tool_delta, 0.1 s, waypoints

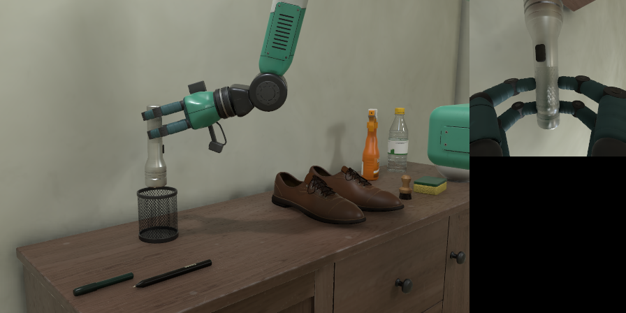R -174 98 924, -95 27 15, -15 0 -99, 22, tips 18 -20 129, 18 19 130, -18 18 128, -18 -18 128. Camera 329, 0 17 98, 100 1 0

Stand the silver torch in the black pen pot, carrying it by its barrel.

R574496523500500500485t501515491i499474482m499478488r499522488
